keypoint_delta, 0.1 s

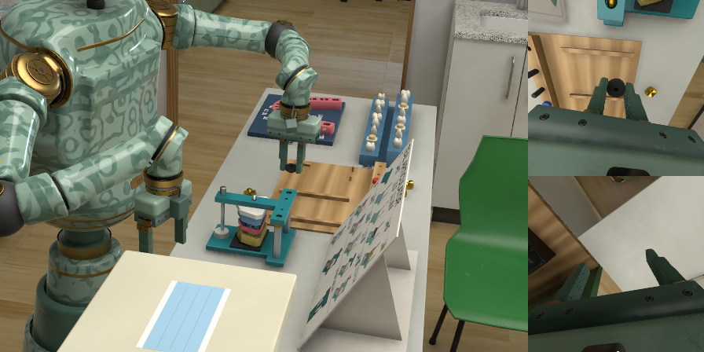R -145 824 1381, 0 100 -1, 51 0 86, 90. L 99 844 1794, 0 100 0, -94 0 34, 27. Base. Camera 974, 2 44 90, 100 -4 0

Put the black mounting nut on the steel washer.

R500500500500500500500500500 L469490447522501486474501511 B500500500
